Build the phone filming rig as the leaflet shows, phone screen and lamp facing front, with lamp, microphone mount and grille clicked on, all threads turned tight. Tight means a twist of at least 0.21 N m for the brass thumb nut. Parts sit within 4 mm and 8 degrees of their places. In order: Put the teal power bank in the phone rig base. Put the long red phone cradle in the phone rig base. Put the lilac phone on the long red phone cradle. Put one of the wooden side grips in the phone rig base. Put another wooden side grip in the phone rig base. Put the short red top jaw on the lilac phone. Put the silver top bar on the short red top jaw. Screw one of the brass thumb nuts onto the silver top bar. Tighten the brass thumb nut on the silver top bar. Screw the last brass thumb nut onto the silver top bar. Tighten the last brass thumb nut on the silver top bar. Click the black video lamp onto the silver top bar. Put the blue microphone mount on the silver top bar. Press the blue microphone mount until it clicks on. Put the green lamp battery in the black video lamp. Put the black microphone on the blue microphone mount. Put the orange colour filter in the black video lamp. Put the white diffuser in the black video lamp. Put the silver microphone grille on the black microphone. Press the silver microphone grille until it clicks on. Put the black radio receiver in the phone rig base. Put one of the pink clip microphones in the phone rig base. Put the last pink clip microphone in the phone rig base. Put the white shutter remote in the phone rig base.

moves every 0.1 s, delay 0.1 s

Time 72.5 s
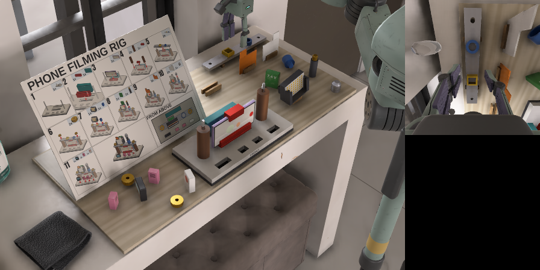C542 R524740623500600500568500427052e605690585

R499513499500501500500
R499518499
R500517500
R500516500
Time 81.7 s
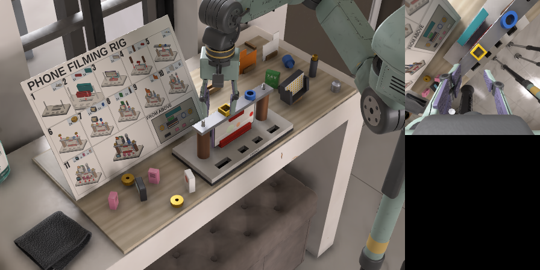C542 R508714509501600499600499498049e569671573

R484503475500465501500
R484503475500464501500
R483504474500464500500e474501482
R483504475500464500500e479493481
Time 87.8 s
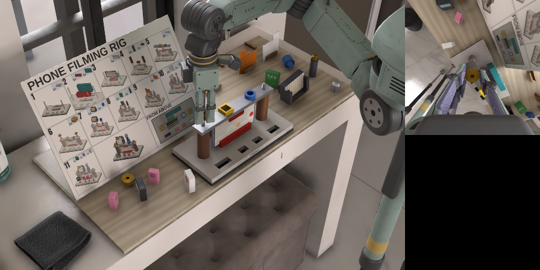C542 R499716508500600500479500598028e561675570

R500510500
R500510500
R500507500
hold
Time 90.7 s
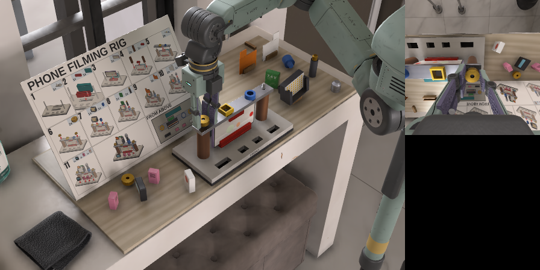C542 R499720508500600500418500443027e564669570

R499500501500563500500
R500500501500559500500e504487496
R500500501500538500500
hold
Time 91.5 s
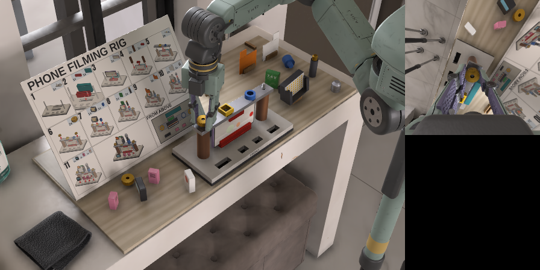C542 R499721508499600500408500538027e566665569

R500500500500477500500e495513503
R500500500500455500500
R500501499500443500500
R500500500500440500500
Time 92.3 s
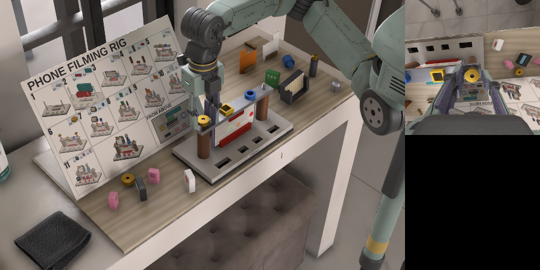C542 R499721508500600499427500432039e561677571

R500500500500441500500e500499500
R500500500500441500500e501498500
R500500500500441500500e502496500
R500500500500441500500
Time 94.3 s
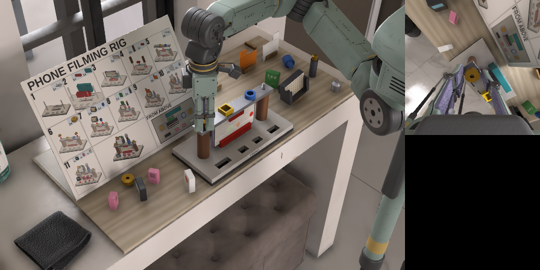C542 R499721508500600500488500599039e560679571

R500500500500520500500
R500500500500544500500
R500500500500556500500
R500500500500560500500e509474495
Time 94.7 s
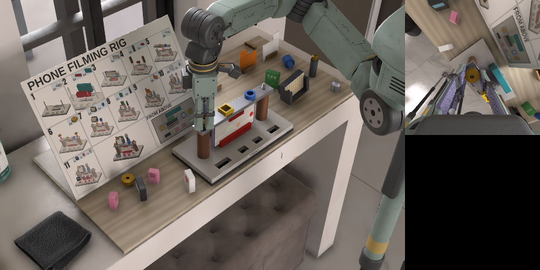C542 R499721508500600500496500600028e561678571

R500500500500559500500
R500500500500560500490e505485496
R499500500500560500500e501494498
R499500499500559500500e499499499
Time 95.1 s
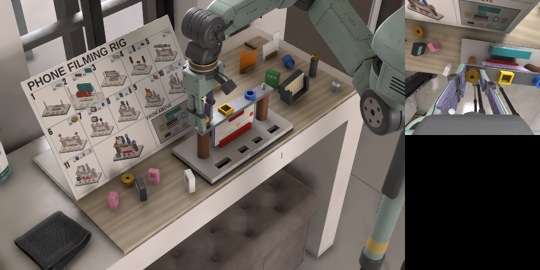C542 R499721508500600500572500569027e564669570

R499500500500558500500e499499499
R499500500500559500500e499501500
R499500500500559500500e499500499
R499500500500560500500e498505501
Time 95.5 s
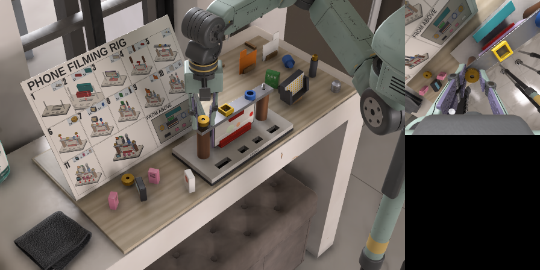C542 R499721508500600500600500493027e564668570

R499500500500560500500e499500499
R498500500500560500500e498502500
R498500500500559500500e500498499
R498500500500559500500e498503501
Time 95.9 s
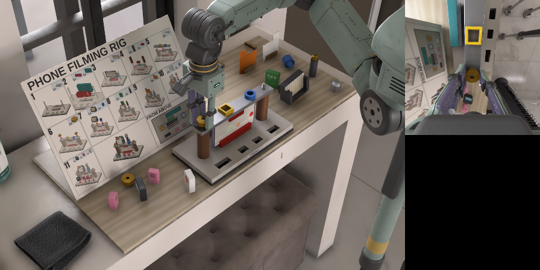C542 R499721508500600500562500421027e564669570

R499500501500559500500e500499500
R499500501500560500500e499503501
R499500501500558500500e501498499
R499500501500559500500e499502500
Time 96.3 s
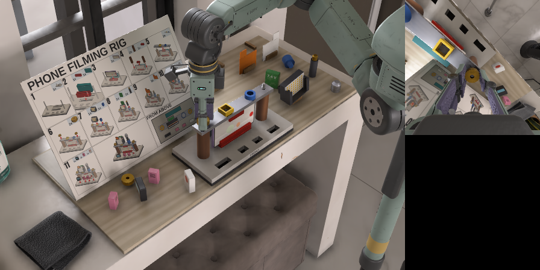C542 R499721507500600500482500402027e564669570

R499500501500560500500e501498499
R499500501500560500500e499503501
R499500501500559500500e501497499
R500500501500559500500e500501501
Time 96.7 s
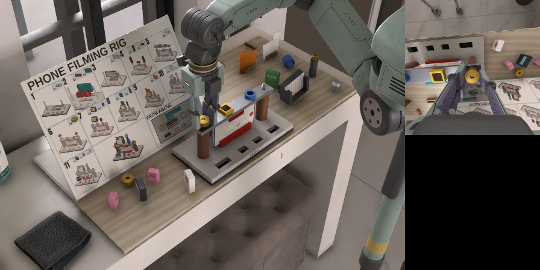C542 R499721507500600500421500439027e564669570

R500500501500560500500e502496499
R500500501500556500500
R500500501500536500500
R500500501500516500500
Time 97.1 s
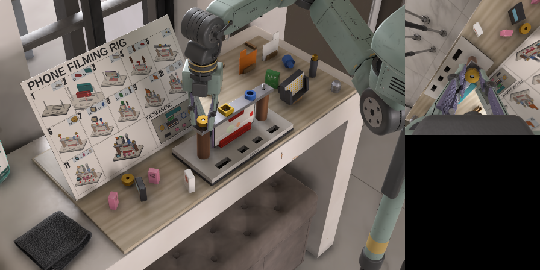C542 R499721508500600500403500525027e565667569

hold
hold
R500500500501499500511
R500500500501495500500
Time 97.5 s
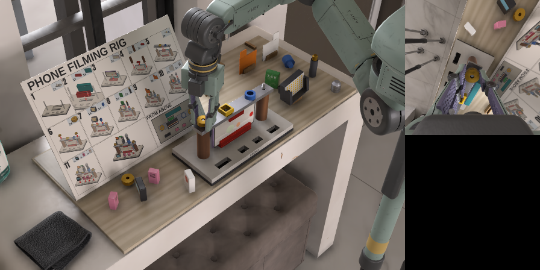C542 R499721508500600500408500539027e566665569

R500499500500476500500e495513504
R500499500499455500500
R500501500500444500500
R500501500501441500500
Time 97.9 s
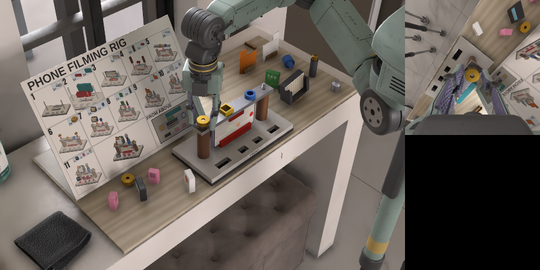C542 R499721508500600500402500518038e564669570

R500500500500442500500e490523503
R500500500500441500500
R500501500500440500500e497506500
R500500499500442500500
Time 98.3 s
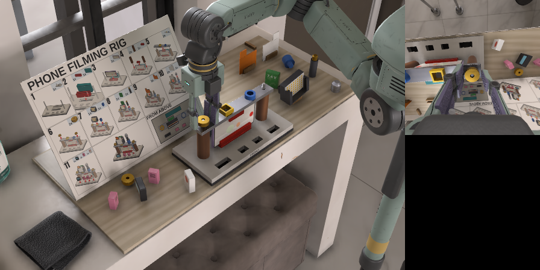C542 R499721508500600500428500431038e561678571

R500499500500441500500e501496499
R500500500500441500500
R500500501500440500500e502494499
R500500499500441500500
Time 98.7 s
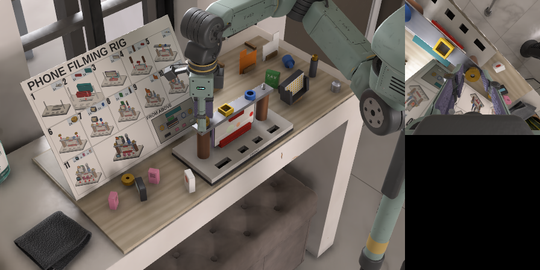C542 R499721508500600500502500400038e561678571

R500500500500441500500e502496500
R500501500500442500500e500499500
R500500501500441500500e500500500
R500500500500441500500e500500500
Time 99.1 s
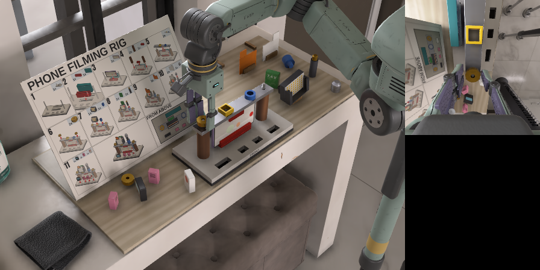C542 R499721508500600500569500427038e561677571

R500500500500441500500e500500500
R500500500500442500500e502496500
R500500500500441500500
R500500500500440500500e501499500
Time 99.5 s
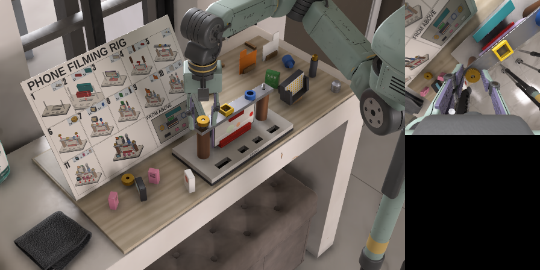C542 R499721508500600500599500512038e561677571

R500500499500440500500e500500500
R500499500500441500500e501498500
R500500500500441500500e500502501
R500500500500442500500e499504501
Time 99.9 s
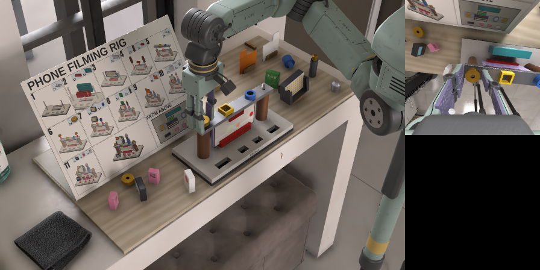C542 R499721508500600500556500583038e561678571

R500500500500441500500e500500500
R500500500500444500481
R500500500500464500500
R500501500500490500500
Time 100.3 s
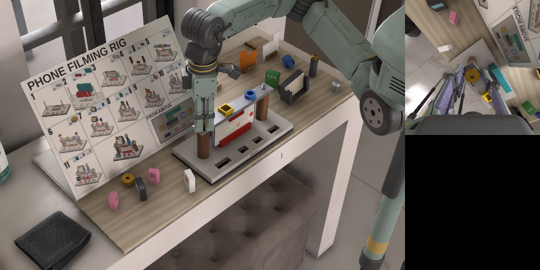C542 R499721508500600500478500598038e560679571

R500500500500521500500e504489499
R500500500500545500500
R500500500500556500500
R500500500500558500500
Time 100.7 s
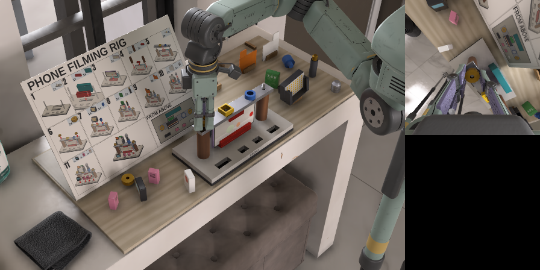C542 R499721508500600500497500600028e561676571

R500500500500559500500
R500500499500559500500e503490497
R500500499500559500500
R499500499500559500500e499501500
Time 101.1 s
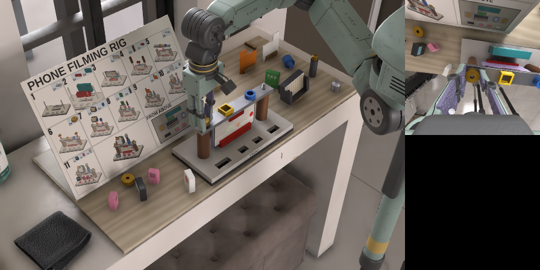C542 R499721508500600500572500569027e564669570

R499500499500559500500e499499499
R499500499500558500500e498504501
R499500499500560500500e499501500
R499500500500559500500e498505501
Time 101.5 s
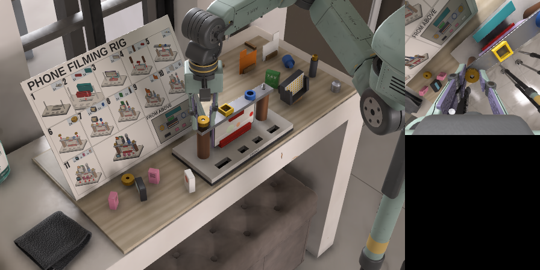C542 R499721508500600500600500493027e564668570

R498500500500559500500e499500500
R498500500500559500500e498502500
R498500500500559500500e500499500
R498500500500559500500e500502501
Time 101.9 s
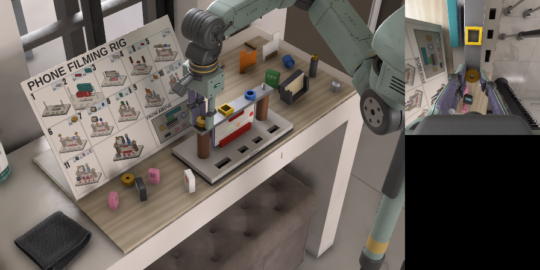C542 R499721508500600500561500421027e564669570

R498500500500558500500e501499500
R498500501500558500500e500502501
R499500501500559501500e501499500
R499500501500561501500e500502501
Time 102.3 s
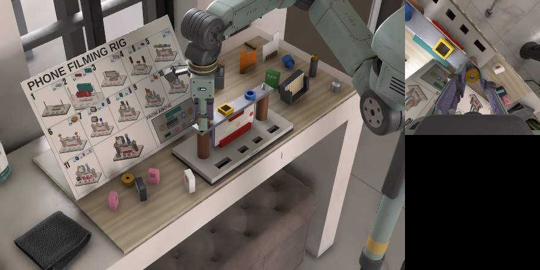C542 R499721507501600500484500401027e564669569

R499500501500560500500e501499500
R499500501500560500500e500502501
R499500501500558500500e501499500
R499500501500559500500e500502501
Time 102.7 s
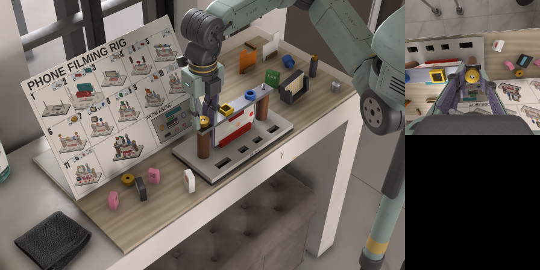C542 R499721507500600500415500447027e564669570

R500500501501560500500e503494499
R500500501501557500500
R500500501500537500500
hold
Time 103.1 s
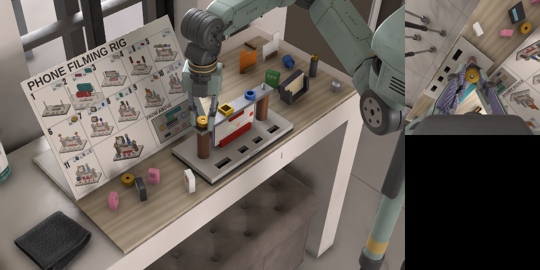C542 R499721508500600500404500526027e565666569

hold
hold
R500500501501500500511
R500500501501496500500
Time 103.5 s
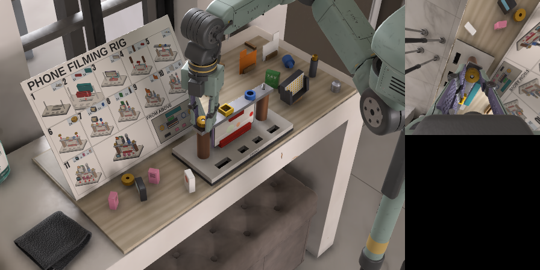C542 R499721508500600500408500538027e566665568

R500500500500476500500
R500500499499455500500
R500500500500444500500e491524506
R500500500500442500500
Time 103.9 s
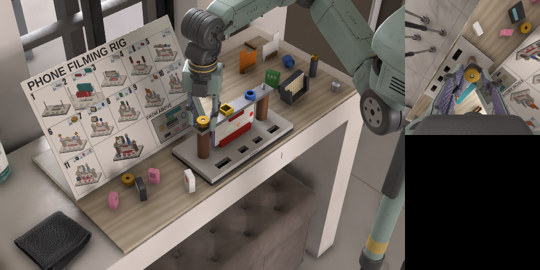C542 R499721508500600500400500507038e565668569

R500500500500440500500
R500500500500440500500
R500500500500441500500e496509501
R500500500500440500500e497505500
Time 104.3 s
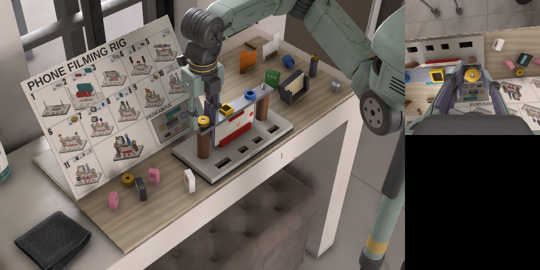C542 R499721508500600500427500432038e561677571

R500500500500442500500e500499500
R500501499500440500500e500500500
R500500500500441500500e501496499
R500500500500441500500e501499500
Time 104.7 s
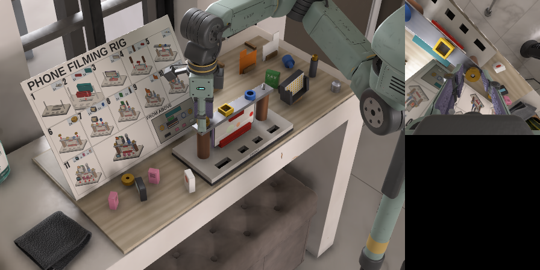C542 R499721508500600500502500400038e561678571

R500500500500441500500e500502501
R500500500500441500500e500500500
R500500500500441500500
R500500500500442500500e501498500
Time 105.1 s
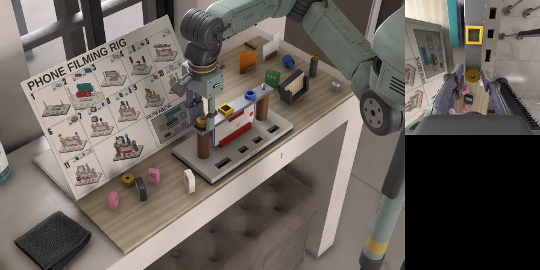C542 R499721508500600500576500435038e561678571

R500500499500441500500
R500500500500440500500e501497500
R500500500499440500500e501499500
R500500501500441500500e503495500
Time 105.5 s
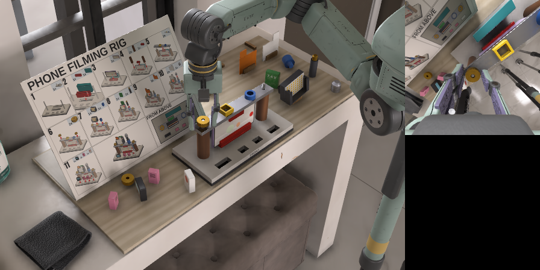C542 R499721508500600500599500513038e560678571

R500500500500441500500e501499500
R500500500500441500500e499502500
R500500500500441500500e500500500
R500500500500440500500
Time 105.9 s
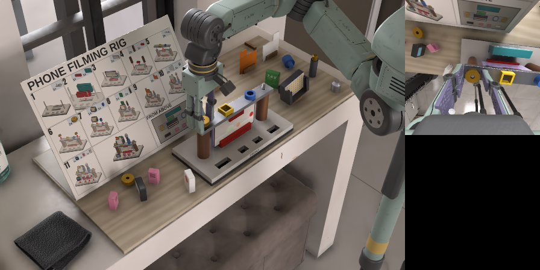C542 R499721508500600500558500582038e561678571

R500500500500442500500e501498500
R500500500500445500481e501498500
R500500500500463500500
R500500499500489500500
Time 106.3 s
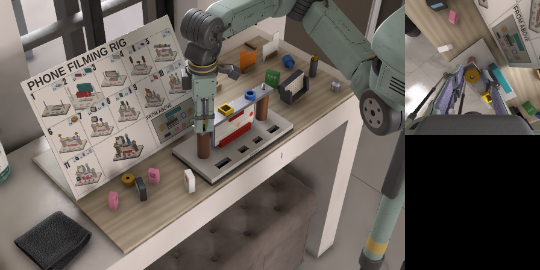C542 R499721508500600500478500598038e561678571

R500500500500520500500
R500500500500545500500
R500500500500557500500
R500500500500559500500
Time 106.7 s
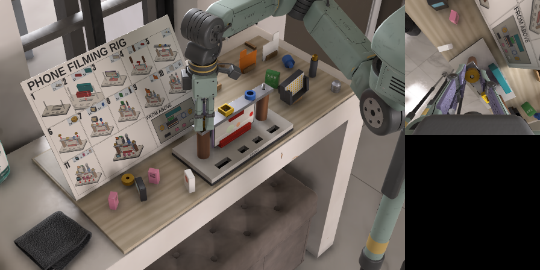C542 R499721508500600500496500600028e562676571

R500500500500559500500
R500500499500560500500e503490497
R500500499500560500500e498502500
R499500499500559500500e498502500
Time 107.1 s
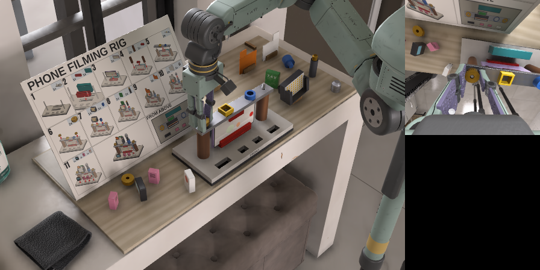C542 R499721508500600500572500570027e565669570

R499500499500559500500e498502500
R499500499500558500500e499500499
R499500500500559500500e498502500
R499500500500559500500e499499499
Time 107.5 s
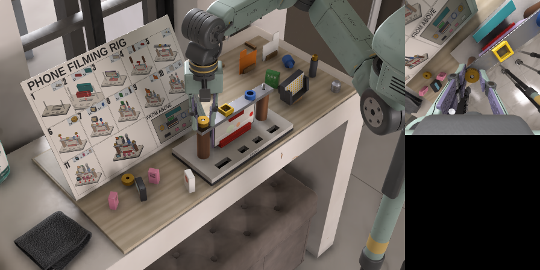C542 R499721508500600500600500493027e564669570

R498500500500559500500e499501500
R498500500500559500500e499500499
R498500500500559500500e499502500
R498500500500559500500e500500500
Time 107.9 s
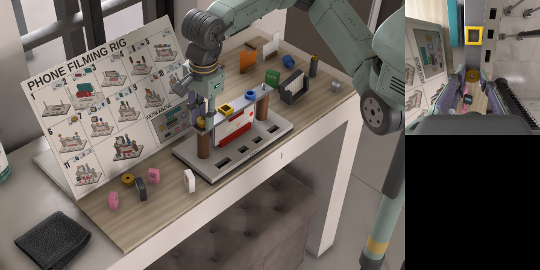C542 R499722508500600500562500421027e564669570

R498500501500559500500e499502501
R499500501500559500500e500500500
R499500501500560500500e500502501
R499500501500558500500e501499500
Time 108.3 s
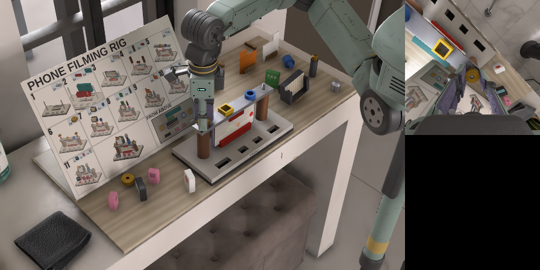C542 R499722507500600500482500402027e564669570

R499500501500559500500e500500500
R499500501500560500500e501499500
R499500501501560500500e500502501
R500500501501559500500e500500500
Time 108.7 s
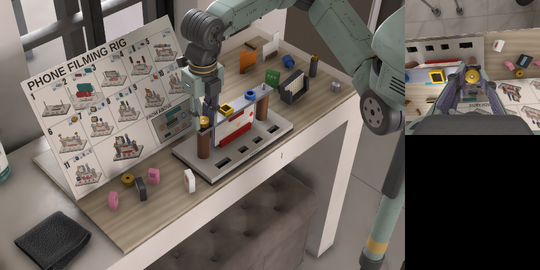C542 R499722507500600499415500447027e564669570

R500500501500559500500
R500500501500556500500
R500500501501537500500
hold
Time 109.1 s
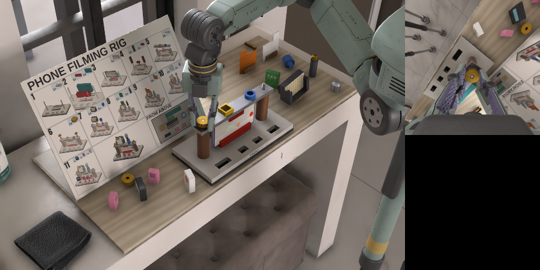C542 R499722508500600499403500525027e566666569

R500500501500503500500
hold
hold
R500500501501499500511
